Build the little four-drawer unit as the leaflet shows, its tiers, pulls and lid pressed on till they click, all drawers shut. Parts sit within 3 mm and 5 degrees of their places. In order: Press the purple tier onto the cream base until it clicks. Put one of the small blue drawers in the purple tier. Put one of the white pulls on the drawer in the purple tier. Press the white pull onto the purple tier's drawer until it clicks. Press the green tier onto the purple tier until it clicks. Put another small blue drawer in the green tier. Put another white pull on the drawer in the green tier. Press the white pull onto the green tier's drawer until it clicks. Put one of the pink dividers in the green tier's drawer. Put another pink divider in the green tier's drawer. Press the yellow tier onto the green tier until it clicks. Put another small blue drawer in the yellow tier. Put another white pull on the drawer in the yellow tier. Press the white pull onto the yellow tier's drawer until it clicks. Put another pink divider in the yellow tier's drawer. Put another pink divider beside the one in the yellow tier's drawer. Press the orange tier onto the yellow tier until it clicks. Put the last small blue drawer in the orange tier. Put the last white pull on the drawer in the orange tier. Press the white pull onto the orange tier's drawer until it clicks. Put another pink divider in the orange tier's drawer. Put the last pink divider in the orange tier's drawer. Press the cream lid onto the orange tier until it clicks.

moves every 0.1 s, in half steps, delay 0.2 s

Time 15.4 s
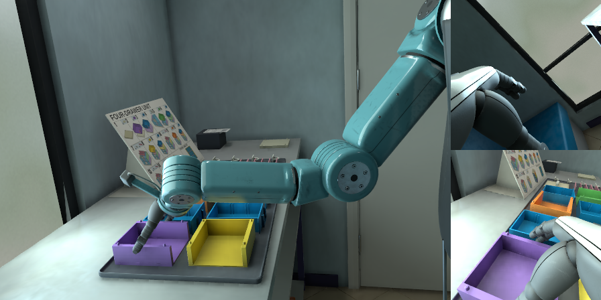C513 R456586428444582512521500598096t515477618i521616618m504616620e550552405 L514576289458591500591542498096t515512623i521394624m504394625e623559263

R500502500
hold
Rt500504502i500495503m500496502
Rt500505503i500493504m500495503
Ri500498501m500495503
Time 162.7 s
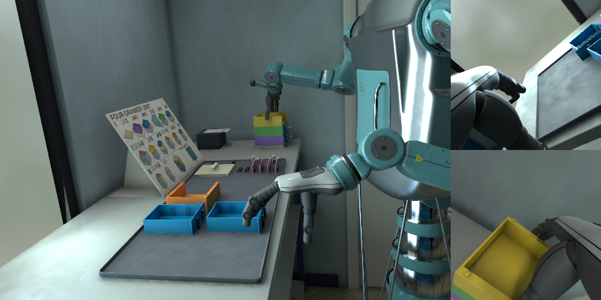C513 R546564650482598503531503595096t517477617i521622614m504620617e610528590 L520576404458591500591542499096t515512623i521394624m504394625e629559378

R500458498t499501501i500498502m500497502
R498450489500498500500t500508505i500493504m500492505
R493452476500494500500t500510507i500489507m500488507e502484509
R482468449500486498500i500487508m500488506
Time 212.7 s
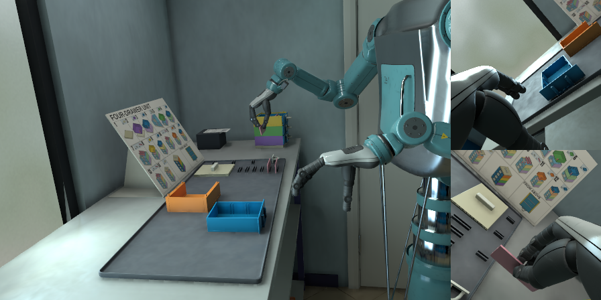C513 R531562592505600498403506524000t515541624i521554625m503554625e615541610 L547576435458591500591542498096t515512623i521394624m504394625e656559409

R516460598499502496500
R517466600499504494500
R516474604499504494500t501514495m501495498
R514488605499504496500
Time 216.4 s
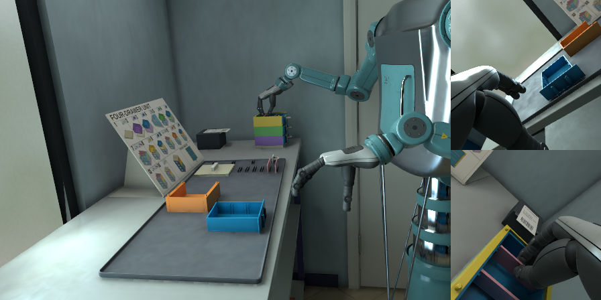C513 R541563653490599505405489530000t515541624i521554625m504554625e632538616 L547576435458591500591542498096t515512623i521394624m504394625e656559409

Rt500499500i500501500m500501500
Rt500499500i500501500m500501500
Rt500498500i500502500m500502500
Rt500498500i500502500m500502500
Rt500497500i500503500m500503500
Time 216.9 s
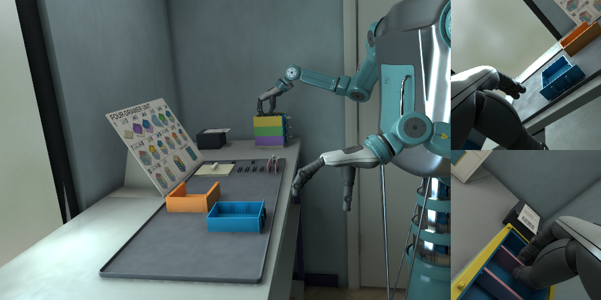C513 R541564653490599505405489530002t515539624i521556625m504555626e632538615 L547576435458591500591542498096t515512623i521394624m504394625e656559409

Rt500498500i500502500m500502500
R500496500
R498478498t500499500
R495458493t500497500i500502500m500503500
R484454470498500502500t500491500i500508500m500508500
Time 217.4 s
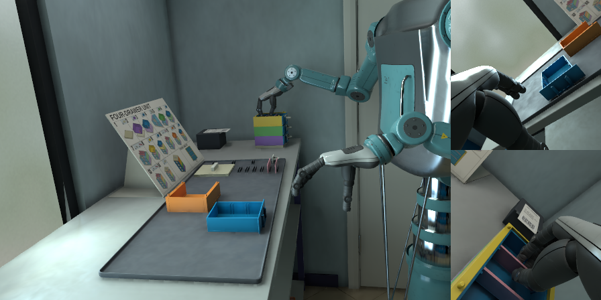C513 R541564653490599505405489530007t515536624i521558625m504558625e632538615 L547576435458591500591542498096t515512623i521394624m504394625e656559409

R473462445494498501500t500486500i500513500m500513500
R463470424492498500500t500483500i500517500m500517500
R456476413492498500500t500482500i500518500m500518500
R453488406492498500500t500481500i500519500m500518500
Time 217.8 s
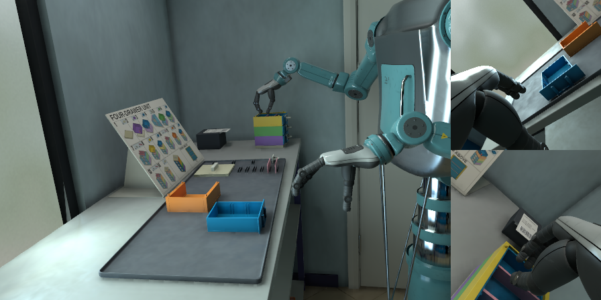C513 R538556646489599503405489530021t515529624i521565625m504565625e630536617 L548576435458591500591542498096t515512623i521394624m504394625e656559409

R451500405492498500500t501481500i500518500m500518500
R451510405487498501500t501481500i500518500m500518500
R451516405485498501500t501481499i500517499m500519500
R453520408487498501500t500482496i500517496m501518497
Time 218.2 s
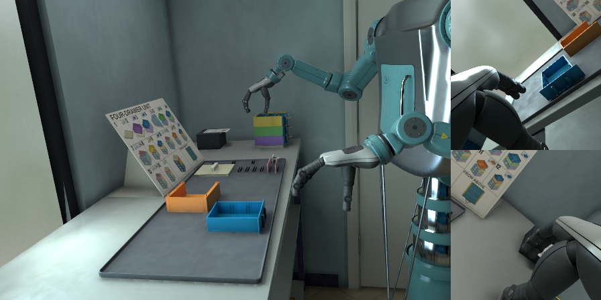C513 R528553627489599497405490530065t515507624i521587626m504587626e623536616 L547576435458591500591542498096t515512623i521394624m504394625e656559409

R453522408487498501500t500483493i500517492m501518493
R453524408487498501500t498486492i500514492m500514492
R451526407489498502500t498490495m500509495
R451526407489498502500t499495497
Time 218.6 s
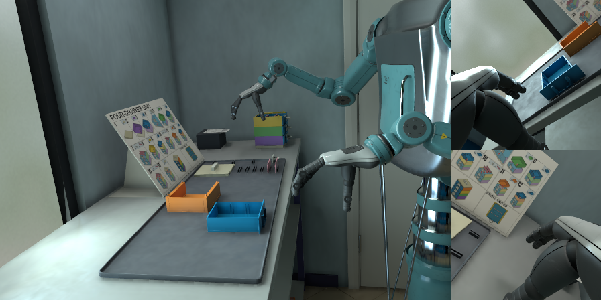C513 R518557606489599488405493529096t515484621i521608622m504609623e613541610 L547576435458591500591542498096t515512623i521394624m504394625e656559409

R453524408489496502500t501497498
R452524410489498502500t501500499
R453524408490498500500
R453524406490498500500
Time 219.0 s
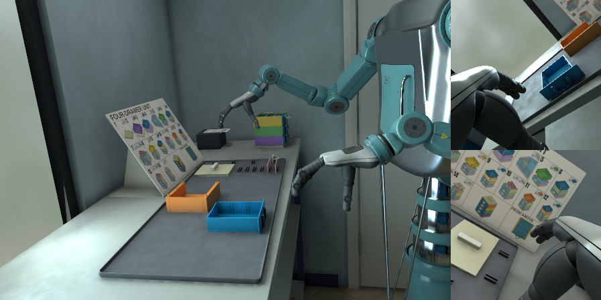C513 R508562586489597480404495528096t514475616i521618617m504618618e603546600 L547576435458591500591542498096t515512623i521394624m504394625e656559409

R453522406489498502500
R455520408489498502500
R455520408489498502500
R453520406490498500500
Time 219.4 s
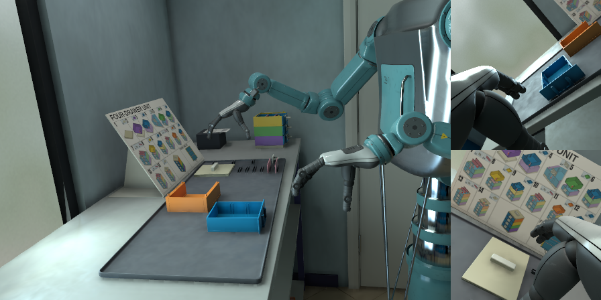C513 R498567566489596473404497527096t515476616i521618617m504618618e593549588 L547576435458591500591542498096t515512623i521394624m504394625e656559409

R453520406490498500500
R455518406489498502500
R458518411491500502500e465482455
R465514425494500501500e467476474
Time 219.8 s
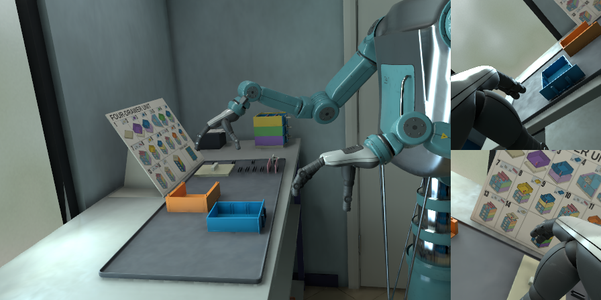C513 R488572546490593465403499526096t515476616i521618617m504618618e584549574 L547576435458591500591542498096t515512623i521394624m504394625e656559409

R475510447494500501500e474478486
R486506472e487488493
hold
hold
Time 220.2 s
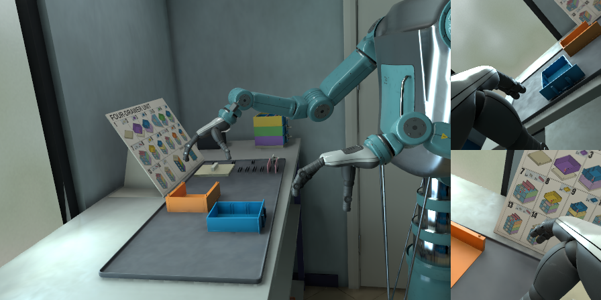C513 R480575529490591460403501525096t515476616i521618617m504618618e577544567 L547576435458591500591542498096t515512623i521394624m504394625e656559409

hold
hold
hold
B501504500
B503516500
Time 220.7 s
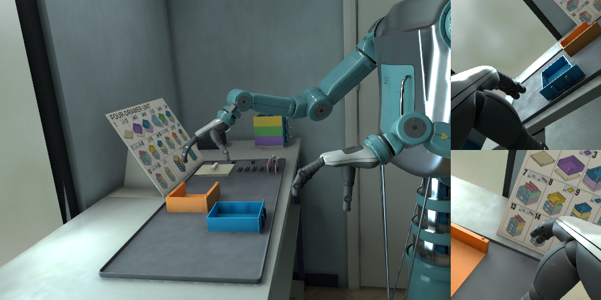C513 R480575528490591459403500525096t515476616i521618617m504618618e576544567 L547576435458591500591542498096t515512623i521394624m504394625e656559409

B505531500
B506544501
B508551501
B508552500
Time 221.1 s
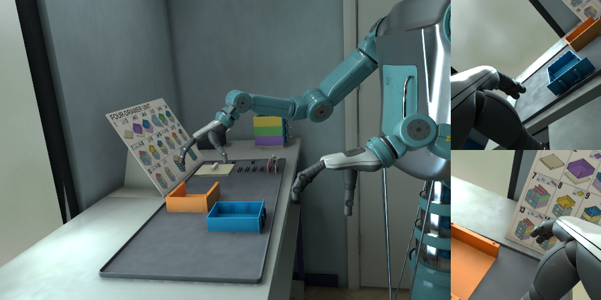C513 R478575519490591459403500525096t515476616i521618617m504618618e575544560 L546576426458591500591542498096t515512623i521394624m504394625e655559402

B507548500
B506538501
B504524501
B501509500
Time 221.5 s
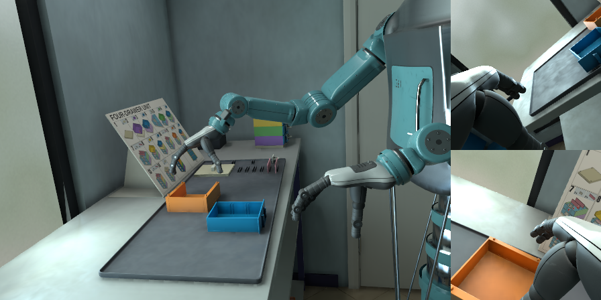C513 R474575496490591460403500525096t515476616i521618617m504618618e571544538 L542576403458591501591542499096t515512623i521394624m504394625e651559380

hold
hold
hold
hold
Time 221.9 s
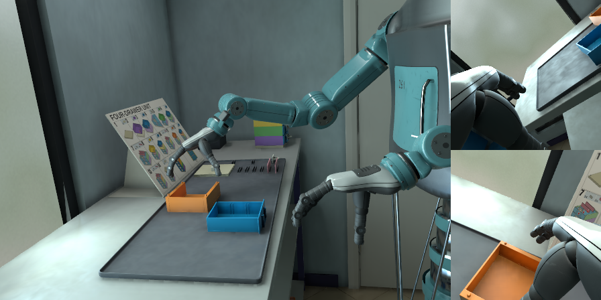C513 R474575493490591459403500525096t515476616i521618617m504618618e570544531 L542576400458591500591542499096t515512623i521394624m504394625e650559373

hold
hold
R496518499
R492536500
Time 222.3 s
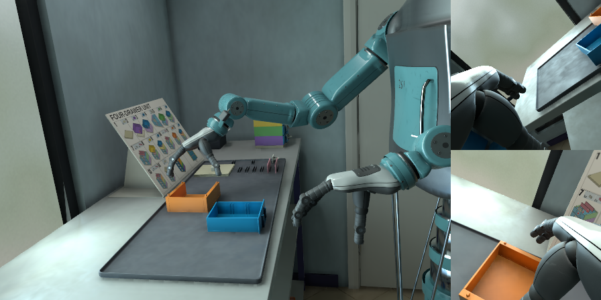C513 R474575493490591459403500525096t515476616i521618617m504618618e570544532 L542576400458591500591542499096t515512623i521394624m504394625e650559374

R494544501500502500500
R496540499
R498536500
R500530500
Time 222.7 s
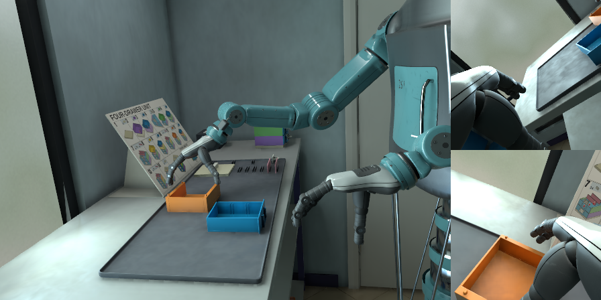C513 R472582493490591459403500526096t515476616i521618617m504618618e570544530 L542576400458591500591542499096t515512623i521394624m504394625e650559373

R500522500
R500514500
hold
hold
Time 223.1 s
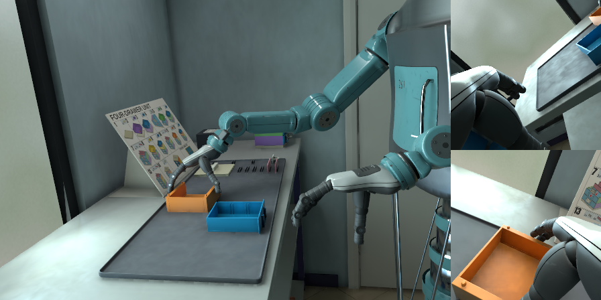C513 R472588492489591459403500526096t515476616i521618617m504618618e571545529 L542576400458591500591542499096t515512623i521394624m504394625e650559373

Rt500501501i500498502m500497502
Rt500505503i500496503m500495503
Ri500495503m500495503
Ri500494503m500495503
Rt501500500i500495503m500495503
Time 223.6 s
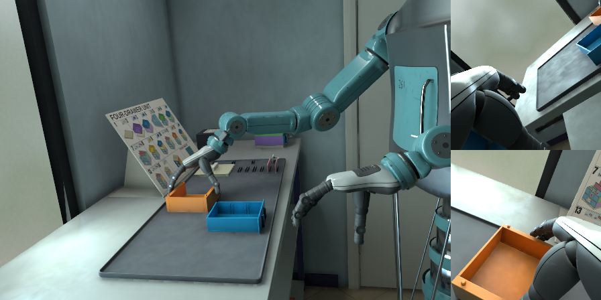C513 R472588492489591460403500526096t515477617i521616618m504616620e571545528 L542576400458591500591542499096t515512623i521394624m504394625e650559373

Rt500497498i500501500m500495503
Ri500501499m500495503
Rt500505502i500495502m500498500
Rt500522506i499484505m500493500
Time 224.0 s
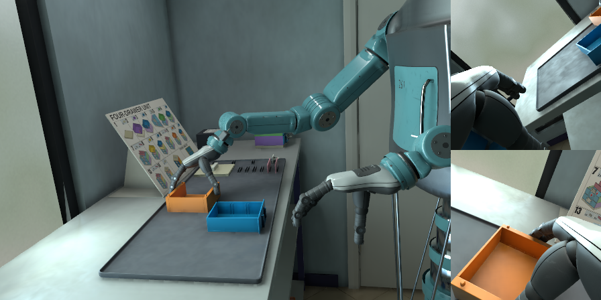C513 R472588492489591460403500526096t515479618i521612621m504610623e571545528 L542576400458591500591542499096t515512623i521394624m504394625e650559373

Rt501538507i499474506m500487500
R500500500t501541505i499472505m500483501
R500488500t501539505i499470506m500481502
R500470500
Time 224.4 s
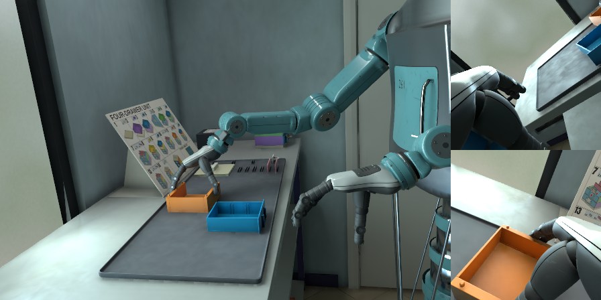C513 R472588492489591459403500526096t515483620i521610622m504609623e571545528 L542576400458591500591542499096t515512623i521394624m504394625e650559373

R500450500t500539504
R500442502
R500440502e489484520
R500448500e486478526
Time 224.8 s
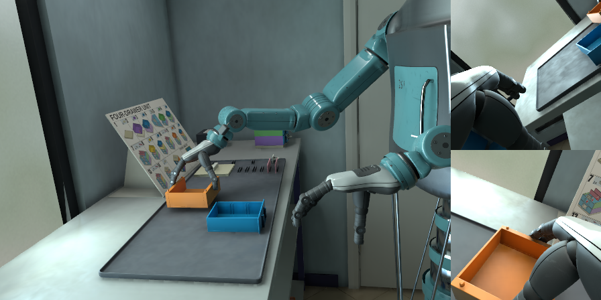C513 R472582492489591460403500526096t515483620i521610622m504609624e570545529 L542576400458591500591542499096t515512623i521394624m504394625e650559373

R500468500e492484519
R500488500t499537504i499468506m501479502
hold
hold
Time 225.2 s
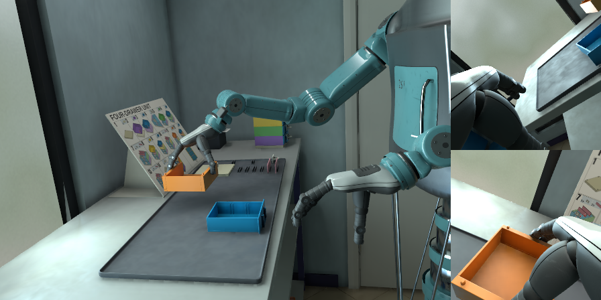C513 R472572493489591460403500526096t516485621i521611621m504610624e568541533 L542576400458591500591542499096t515512623i521394624m504394625e650559373

R513496523498506500500
R528490549498514500500t499536503
R540484572500520500500
R545480584500524500500
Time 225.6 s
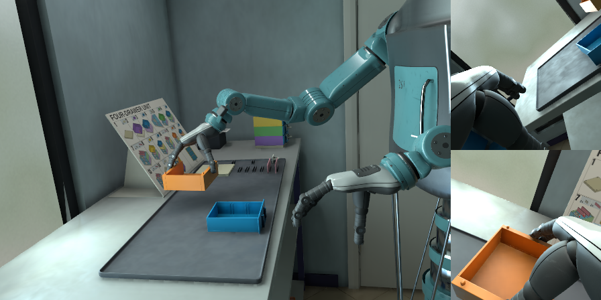C513 R473571494489591459404500527096t516484621i522611621m504610624e569542535 L542576399458591500591542499096t515512623i521394624m504394625e650559373

R550480589500526500500
R552482591500528500500
R551482593500528500500t498535503m501477502
R549480593498528500500
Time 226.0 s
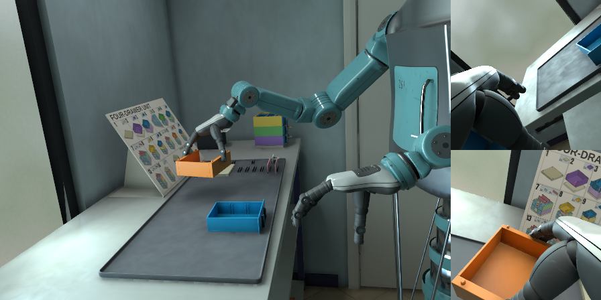C513 R482567511481590461410500543096t516484621i522612621m504611624e578547546 L542576400458591500591542499096t515512623i521394624m504394625e650559373

R549480593498528498500e546498551
R549482593500526498500
R549482593500526498500
R549482593500528500500t498534503i498466506m500476502
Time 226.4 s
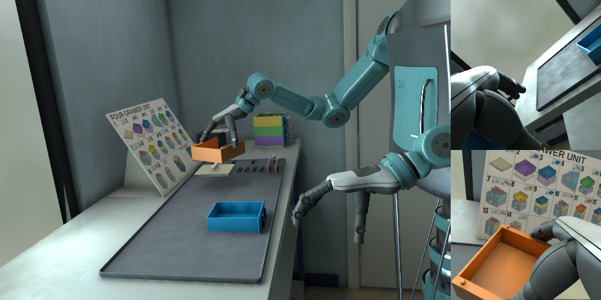C513 R493563531474590465421500561096t516484621i522612621m505611624e589548556 L542576399458591500591542499096t515512623i521394624m504394625e650559373

R549482593500528500500
R549482593500528500500
R547482592500528500500
R547482592500528500500t497533503i499466506m501476502
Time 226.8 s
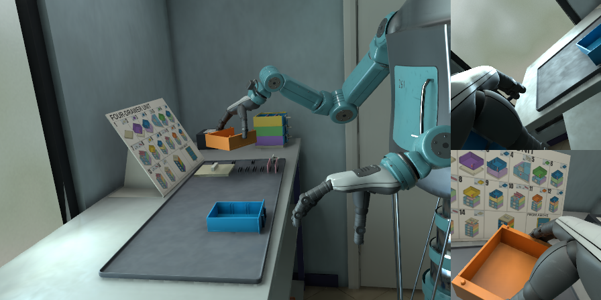C513 R503559551467590471435500576096t516484621i521612621m504610624e599547565 L542576399458591500591542499096t515512623i521394624m504394625e650559373

R547482592500528498500e540482533
R547482592500526498500
R545482592500526500500
R545482592500528500500
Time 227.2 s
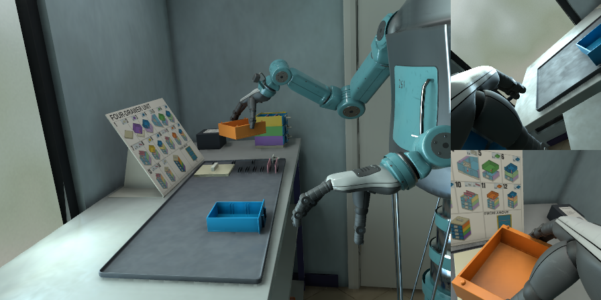C513 R513556571462590478451501587096t515484621i522612621m504610624e609545572 L542576400458591500591542499096t515512623i521394624m504394625e650559373

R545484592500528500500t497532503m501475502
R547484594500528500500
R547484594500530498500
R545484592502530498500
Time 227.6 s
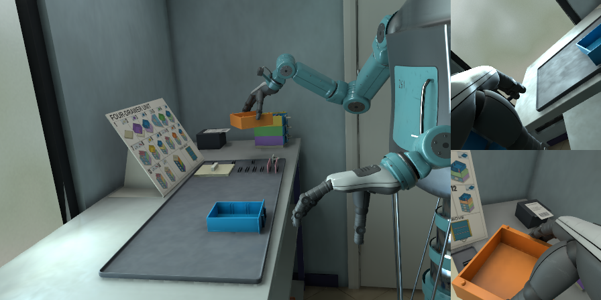C513 R523552591458590486470501595096t515484621i522612621m504611624e616542576 L542576399458591500591542499096t515512623i521394624m504394625e650559373

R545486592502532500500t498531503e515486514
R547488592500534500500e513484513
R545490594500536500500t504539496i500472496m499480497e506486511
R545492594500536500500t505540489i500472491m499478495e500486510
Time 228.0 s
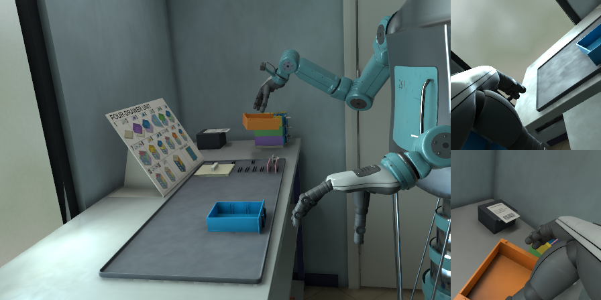C513 R532548612456590495491501600074t513503625i521589627m505594626e620540578 L542576399458591500591542499096t515512623i521394624m504394625e650559373

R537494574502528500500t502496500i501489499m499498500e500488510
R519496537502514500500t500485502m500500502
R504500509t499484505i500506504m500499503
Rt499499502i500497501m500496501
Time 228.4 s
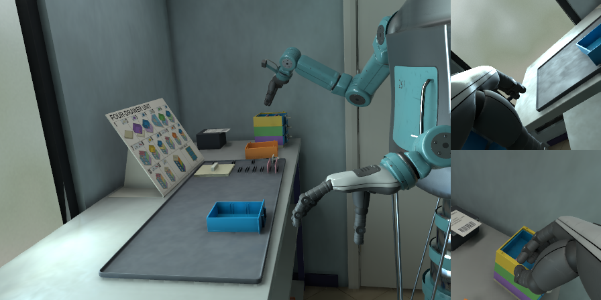C513 R542547631456589505515502599008t516541619i521557621m504572623e621537581 L542576400458591500591542499096t515512623i521394624m504394625e650559373

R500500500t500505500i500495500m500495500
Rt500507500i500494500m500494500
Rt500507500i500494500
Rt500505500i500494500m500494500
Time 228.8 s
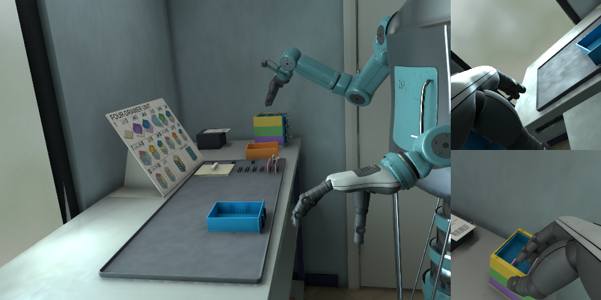C513 R542546632456589507517501599027t515525625i521561626m504573626e621537581 L542576400458591500591542499096t515512623i521394624m504394625e650559373

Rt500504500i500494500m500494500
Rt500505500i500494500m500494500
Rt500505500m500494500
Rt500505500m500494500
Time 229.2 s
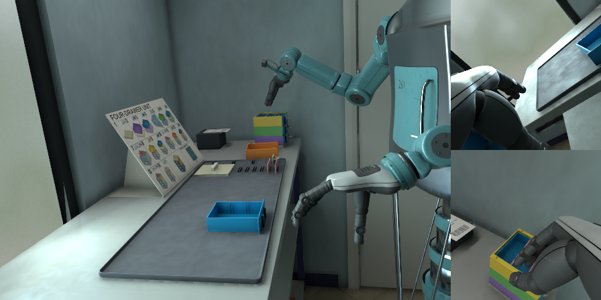C513 R542546632456589507517501599014t515531625i521554626m504566626e621537581 L542576400458591500591542499096t515512623i521394624m504394625e650559373

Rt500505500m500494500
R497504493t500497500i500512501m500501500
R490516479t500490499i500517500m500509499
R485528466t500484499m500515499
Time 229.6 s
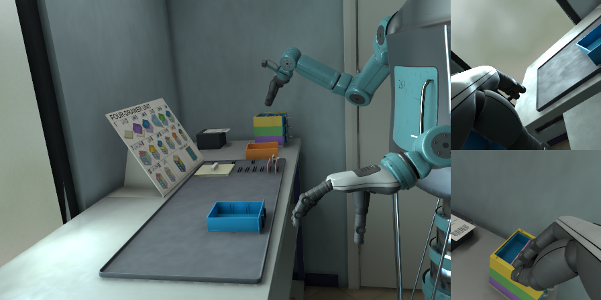C513 R542546632456589507517501599002t516537625i521550626m504558626e621537581 L542576400458591500591542499096t515512623i521394624m504394625e650559373

R484532462500498500500t500481500i500520499m500517500
R484534462500498498500t500481500i500520499m500518500
R484534462t500481500i500521500m500518500
R483536464t500481500i500520500m500519500
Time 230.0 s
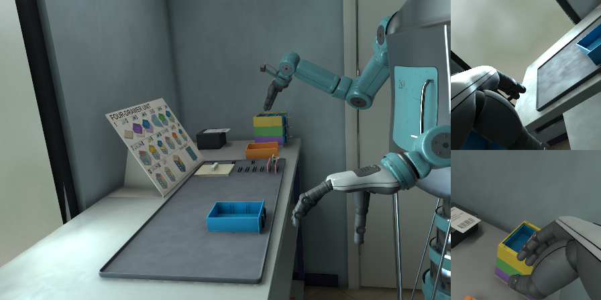C513 R540551626456589507517501599031t515524624i521568626m504571625e620540579 L542576399458591500591542499096t515512623i521394624m504394625e650559373

R485540466t500481500i500516500m500519500
R485542466498498500500t500482499i500515500m500519500
R484542468500498498500t500482496i500518496m500518497e499512487
R484542472500498498500t500483493i500519492m500518493
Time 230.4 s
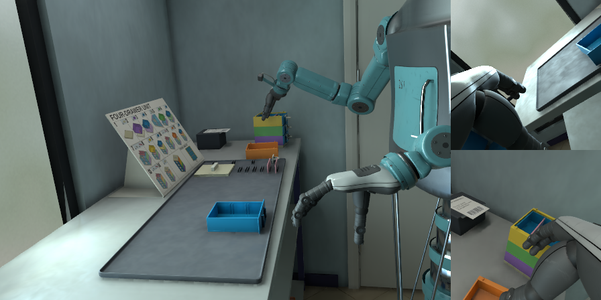C513 R536559618457590507516500599078t515501625i521593626m504594626e620544575 L542576399458591500591542499096t515512623i521394624m504394625e650559373

R485544474t497486493i500515492m500513493
R485544474
R485542474t500496497
R488534479500498498500i500501499
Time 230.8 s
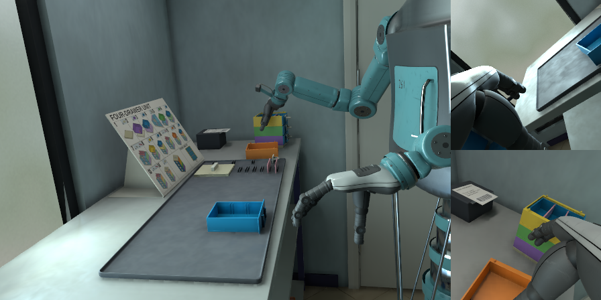C513 R533568612458590506515500599096t515480619i521614619m504615620e619547572 L542576400458591500591542499096t515512623i521394624m504394625e650559373

R494518489
hold
hold
hold
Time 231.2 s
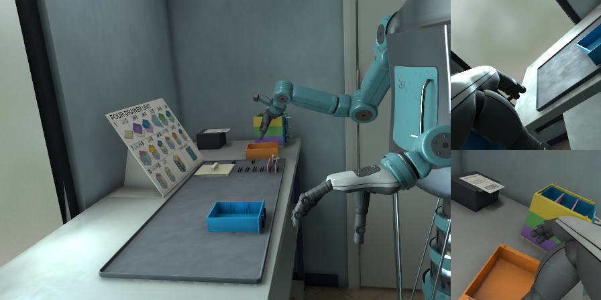C513 R531575608458591506514500599096t515476616i521618617m504618618e618550569 L542576399458591500591542499096t515512623i521394624m504394625e650559373

hold
hold
hold
R502502502
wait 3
R500518500
R500538500
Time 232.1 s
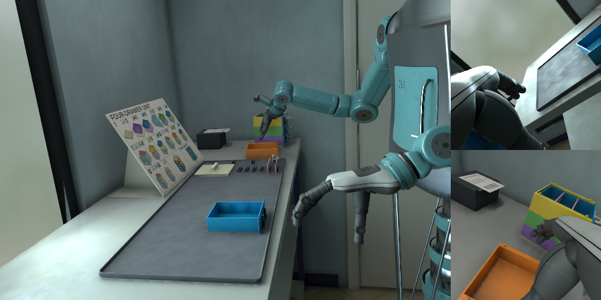C513 R531575608458591506514500599096t515476616i521618617m504618618e618550569 L542576400458591500591542499096t515512623i521394624m504394625e650559373

R500546498
R500540500e508508493
R500534500500500502500e507506495
R500530500e505504495
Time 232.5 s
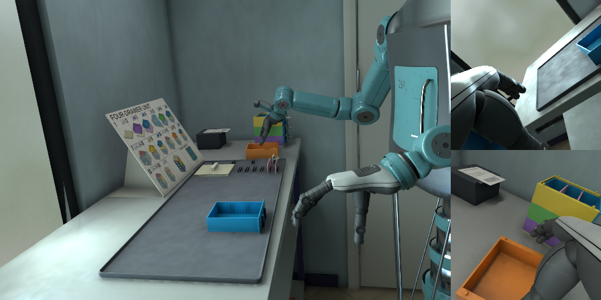C513 R531582608459591506514500599096t515476616i521618617m504618618e619551567 L542576400458591500591542499096t515512623i521394624m504394625e650559373

R500522500
R500514500
R500506500
hold
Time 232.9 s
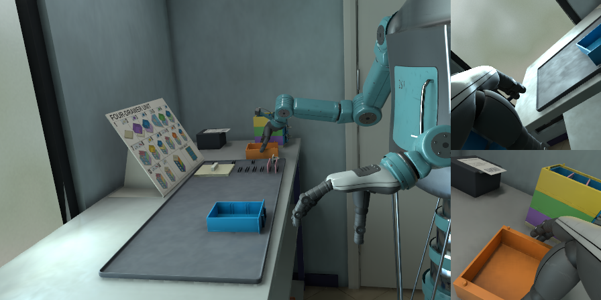C513 R531588608458590506514500599096t515476616i521618617m504618618e620552566 L542576399458591500591542499096t515512623i521394624m504394625e650559373

hold
Rt500505503i500495503m500495503
hold
Rm500495503
Ri500496503m500496503
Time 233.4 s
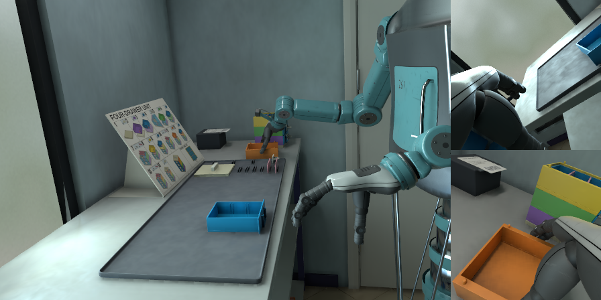C513 R531589608458590506514500599096t515477616i521617617m504617619e620553566 L542576400458591500591542499096t515512623i521394624m504394625e650559373

Ri500501500m500496503
Rt500496498m500495503
Rt500497498i500499500m500499500
Rt500513504i499488505m500495501
